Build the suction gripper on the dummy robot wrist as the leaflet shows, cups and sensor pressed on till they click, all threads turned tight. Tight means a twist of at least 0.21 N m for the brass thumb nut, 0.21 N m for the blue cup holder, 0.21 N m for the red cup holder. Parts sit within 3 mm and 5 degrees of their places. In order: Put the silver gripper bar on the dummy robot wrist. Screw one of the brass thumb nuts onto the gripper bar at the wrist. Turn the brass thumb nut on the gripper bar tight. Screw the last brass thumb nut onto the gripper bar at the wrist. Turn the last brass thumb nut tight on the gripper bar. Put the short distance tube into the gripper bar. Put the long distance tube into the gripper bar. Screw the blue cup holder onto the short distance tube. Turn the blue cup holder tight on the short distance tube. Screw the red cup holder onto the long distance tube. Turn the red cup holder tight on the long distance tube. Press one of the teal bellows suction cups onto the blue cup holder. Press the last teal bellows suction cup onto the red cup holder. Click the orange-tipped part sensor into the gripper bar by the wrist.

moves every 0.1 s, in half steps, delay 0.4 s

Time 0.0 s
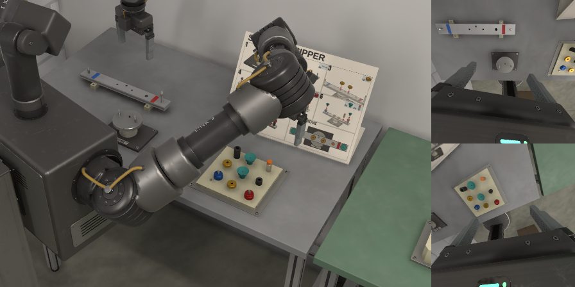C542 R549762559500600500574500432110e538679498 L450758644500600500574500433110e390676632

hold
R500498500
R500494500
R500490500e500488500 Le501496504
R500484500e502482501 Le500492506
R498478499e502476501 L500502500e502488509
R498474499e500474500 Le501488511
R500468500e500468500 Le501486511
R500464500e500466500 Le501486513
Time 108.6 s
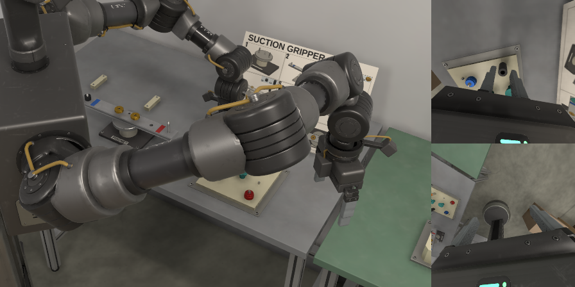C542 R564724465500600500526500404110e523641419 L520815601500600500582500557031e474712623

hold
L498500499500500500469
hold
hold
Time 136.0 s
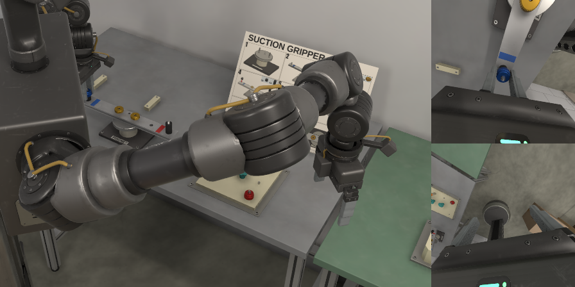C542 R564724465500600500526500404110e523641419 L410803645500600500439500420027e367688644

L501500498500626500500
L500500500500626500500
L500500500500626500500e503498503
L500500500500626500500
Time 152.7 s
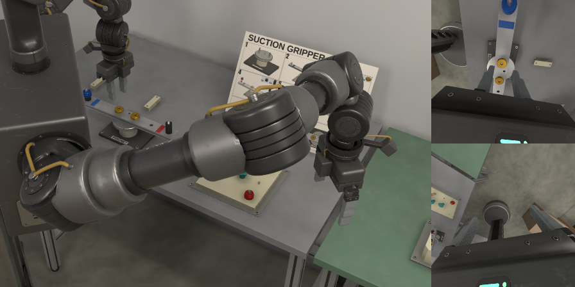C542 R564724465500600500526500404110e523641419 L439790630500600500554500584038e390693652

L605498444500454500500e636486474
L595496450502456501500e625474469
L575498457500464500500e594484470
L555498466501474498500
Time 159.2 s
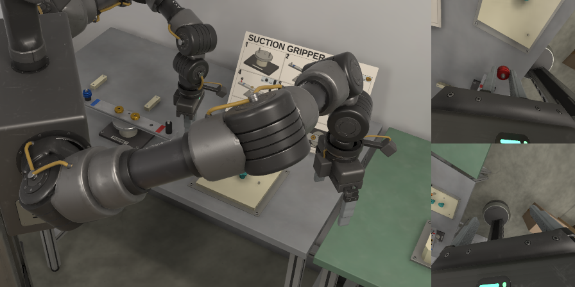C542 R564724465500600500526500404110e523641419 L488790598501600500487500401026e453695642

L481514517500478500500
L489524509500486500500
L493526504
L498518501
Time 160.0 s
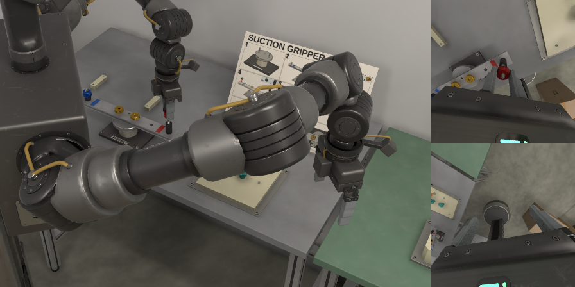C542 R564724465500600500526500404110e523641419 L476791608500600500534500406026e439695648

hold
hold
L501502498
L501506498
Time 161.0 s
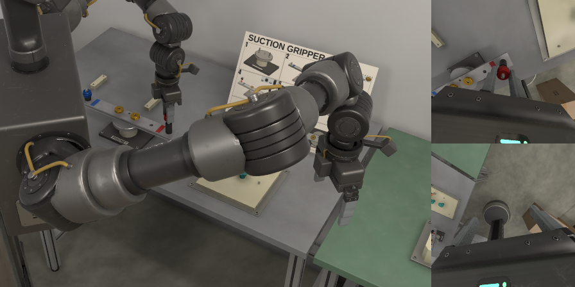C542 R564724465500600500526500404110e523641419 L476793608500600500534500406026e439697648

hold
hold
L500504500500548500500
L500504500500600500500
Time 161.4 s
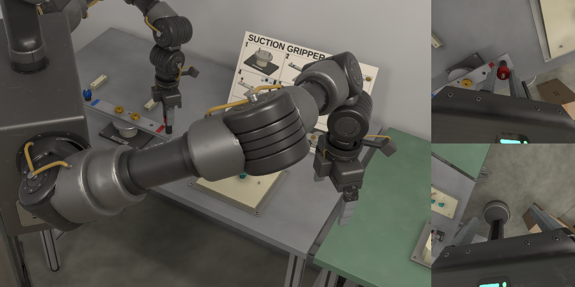C542 R564723464500600500526500404110e523641419 L476795608500600500534500406026e440698648

L500504500500624500500e507494498
L500504500500626500500
L500504500500628500500
L500504500500628500500
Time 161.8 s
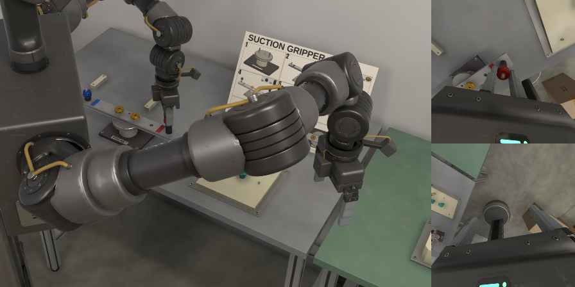C542 R564724464500600500526500404110e523641419 L476795608500600500502500400026e439698648

L500502500500628500500e507492498
L500502500500628500500
L500502500500626500500
L500502500500626500500
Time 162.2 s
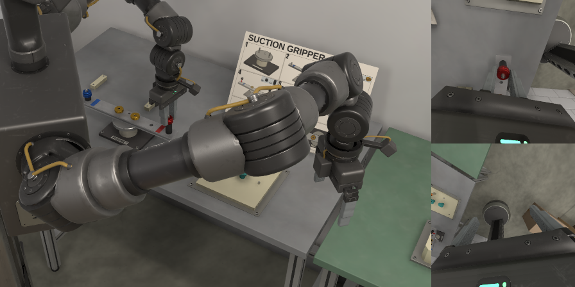C542 R564724464500600500526500404110e523641419 L476795608500600500423500436026e440697647

L500502500498628499500e502494499
L500502500498628499500
L500502500500626500500
L500502500500626500500e504492501
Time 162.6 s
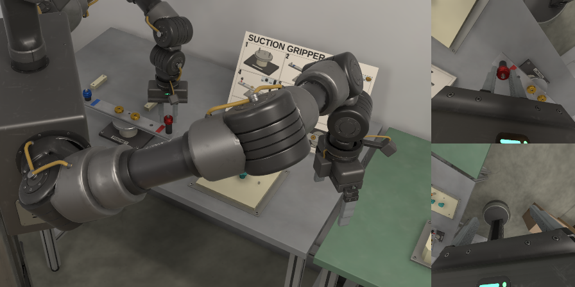C542 R564724464500600500526500404110e523641419 L476795608500600500400500509026e441696647

L500502500498626499500
L500502500498628499500
L500502500498626499500
L500502500498626499500e502494499
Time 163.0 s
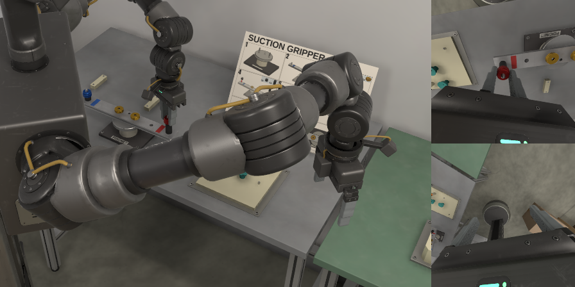C542 R564724464500600500526500404110e523641419 L476795608500600500455500589026e442694647

L500502500498628499500
L500502500500626500500
L500502500500624500500e507490498
L500502500500624500500
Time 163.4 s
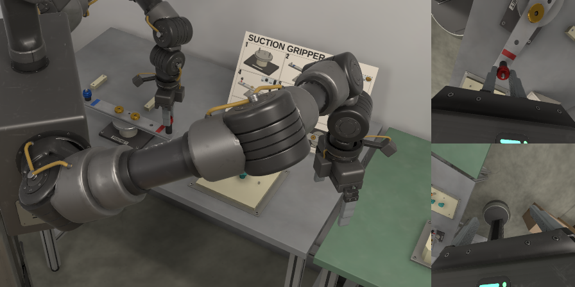C542 R564724464500600500526500404110e523641419 L476795608500600500543500590026e442693647

L500502500500626500500
L500502500499620502500
L500500500499578502500
hold
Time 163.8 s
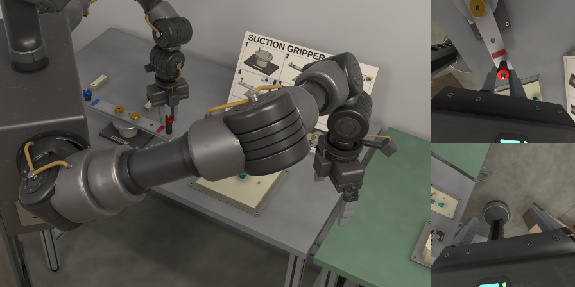C542 R564724464500600500526500404110e523641419 L476795608500600500594500534026e443692647

hold
L500500500500500500500
hold
hold
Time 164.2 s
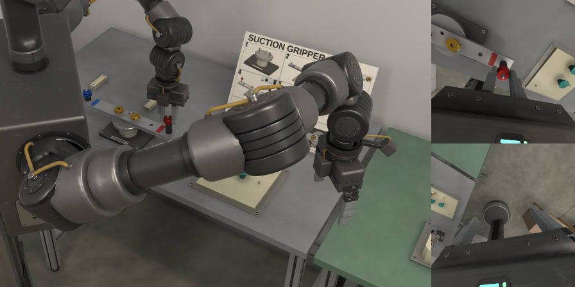C542 R564724465500600500526500404110e523641419 L476795608500600500594500467026e444691647

L500500500500500500510
L500500500500500500508
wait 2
L501500498500474500500
L501500498500426500500e502500499
L500500500500388500500
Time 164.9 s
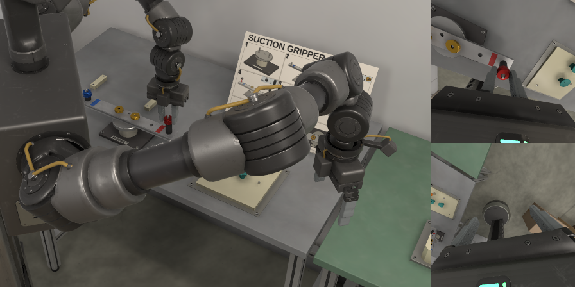C542 R564724465500600500526500404110e523641419 L476795608500600500594500467036e443691647

L500500500500374500500
L500502500500372500500
L500502500500374500500e500502500
L499504502500374500500
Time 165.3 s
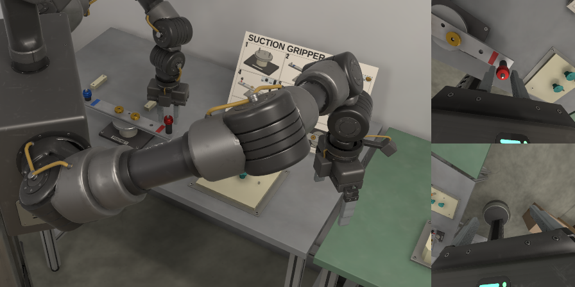C542 R564724465500600500526500404110e523641419 L476795608500600500599500489034e444692646

L500502500500374500500
L498504499500374500500
L500504500500374500500
L500504500501374502500e504504499
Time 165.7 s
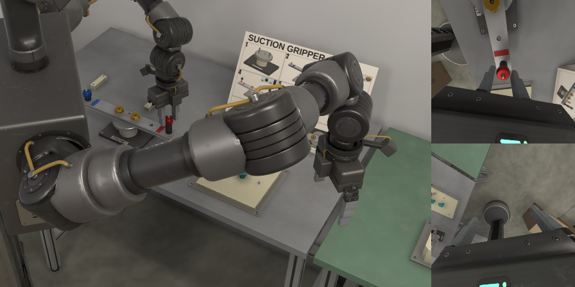C542 R564724465500600500526500404110e523641419 L476796608500600500562500578034e443693647

L501502498500374500500
L501502498500374500500
L498504499500374500500e498506499
L500504500500374500500
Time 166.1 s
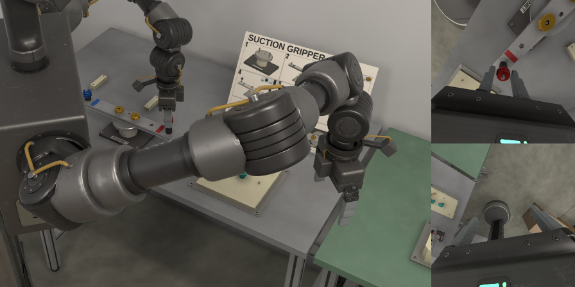C542 R564724464500600500526500404110e523641419 L476797608500600500488500599034e441695647

L500502500500374500500
L500502500499372502500
L500500500499374502500e501506498
L500500500502374501500
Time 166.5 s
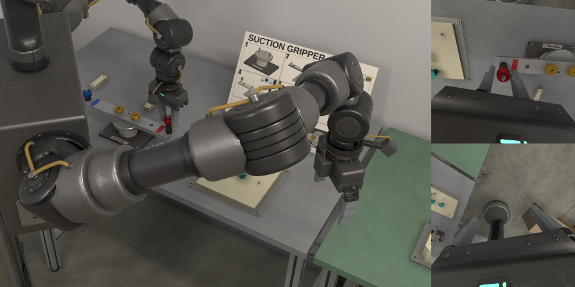C542 R564724465500600500526500404110e523641419 L476797608500600500415500553034e441696647

L500500500502374501500
L498500499500374500500e498504499
L498500499500374500500
L500500500500374500500
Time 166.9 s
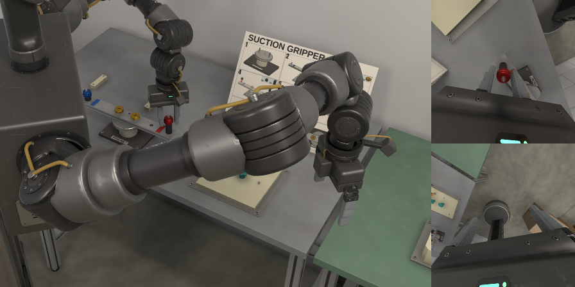C542 R564724465500600500526500404110e523641419 L476798608500600500410500456034e441698647

L500500500500374500500
L500498500500400500466e500498500
L498500499500448500500
hold
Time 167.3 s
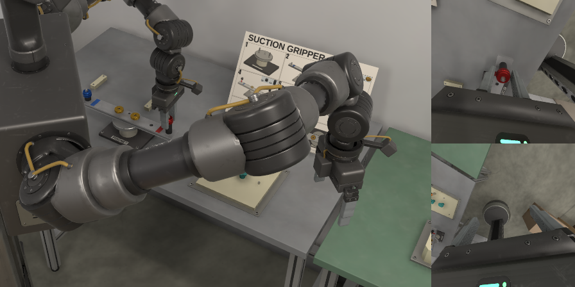C542 R564724465500600500526500404110e523641419 L476798608500600500479500402034e440699647

L501500498500498500500
hold
hold
hold
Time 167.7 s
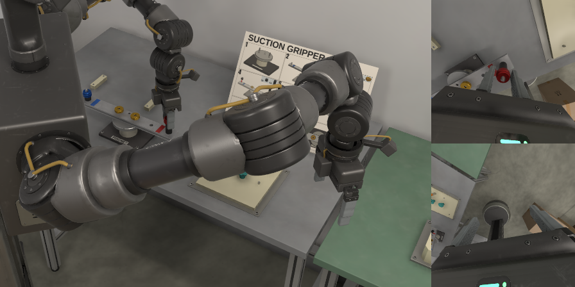C542 R564724465500600500526500404110e523641419 L476798608500600500534500406027e440699647

hold
L500500500500550500500
L500500500500600500500
L500500500500626500500
L500500500500626500500e504492499
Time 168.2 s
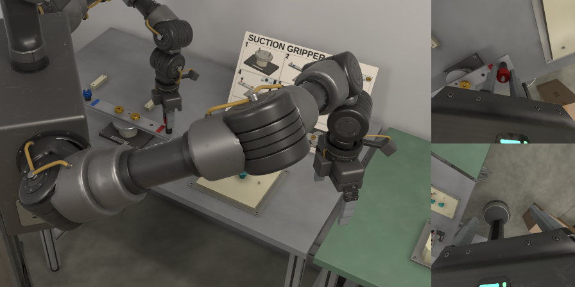C542 R564724465500600500526500404110e523641419 L476798608500600500535500406026e440699647

L500500500500626500500
L500500500500626500500
L500500500500626500500
L500500500500628500500e504492499
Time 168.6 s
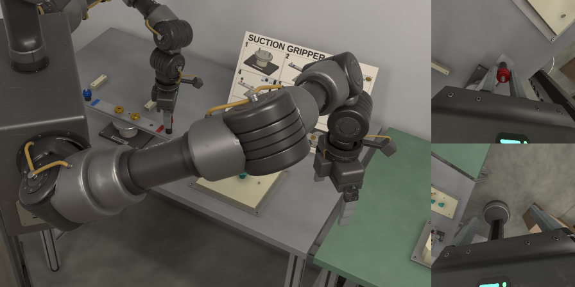C542 R564724465500600500526500404110e523641419 L476798608500600500479500402026e440699647

L500500500500626500500
L500500500500626500500
L500500500500626500500e504492499
L500500500500628500500
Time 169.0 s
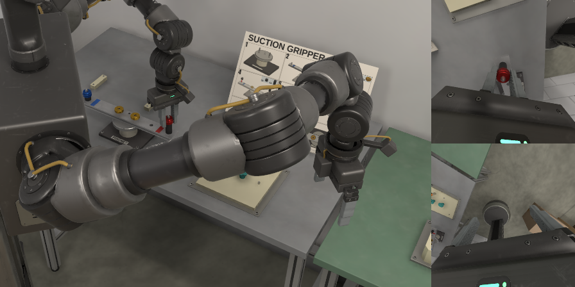C542 R564724465500600500526500404110e523641419 L476798608500600500406500465026e441698647

L500500500500628500500
L500500500500626500500e507492496
L500500500500628500500
L500500500500628500500
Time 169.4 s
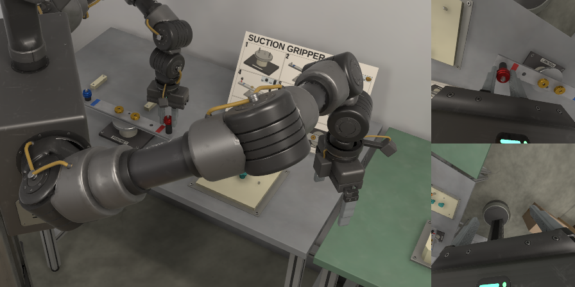C542 R564724465500600500526500404110e523641419 L476798608500600500409500542026e441697647

L500500500500626500500
L500500500500624500500e507490498
L500500500500626500500
L500500500500628500500
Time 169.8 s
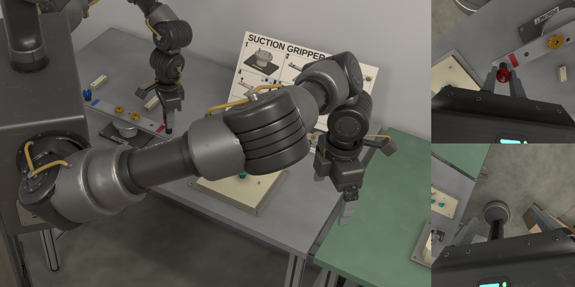C542 R564723465500600500526500404110e523641419 L476798608500600500477500597026e442695647

L500500500500626500500
L501500498500626500500
L501500498500628500500e498506501
L501500498500618500500
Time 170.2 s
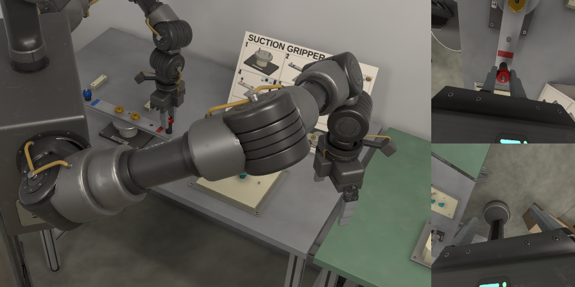C542 R564724465500600500526500404110e523641419 L476798608500600500562500579026e443694646

L500500500500576500500
L500500500500532500500
hold
hold
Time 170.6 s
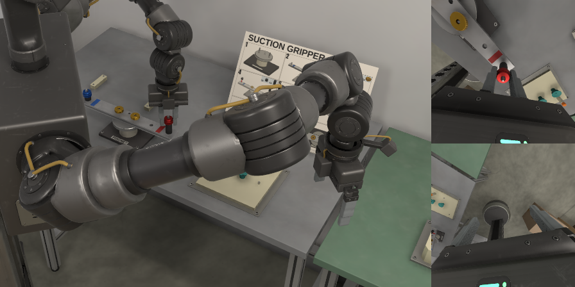C542 R564724465500600500526500404110e523641419 L476798608500600500600500501026e443694646

hold
L500500500500500500510
L500500500500500500508
hold
